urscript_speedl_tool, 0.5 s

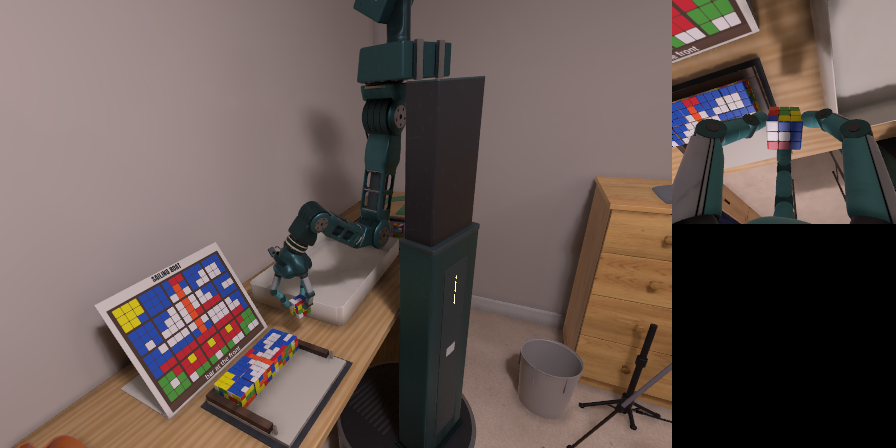R -139 528 769, 2 100 1, 97 -2 25, 44, tips 0 -30 152, 27 16 151, -26 15 151. Base. Camera 1443, -3 38 93, 100 7 0

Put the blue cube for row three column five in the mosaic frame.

speedl(in_tool([-0.158, -0.031, 0.046, 0.02, 0.01, -0.53]), a=5)
rq_move(204)
set_thumb([0.000, 0.000, 0.000])
set_index([0.000, 0.000, 0.000])
set_middle([0.000, 0.000, 0.000])
set_base([0.000, 0.000, 0.000])
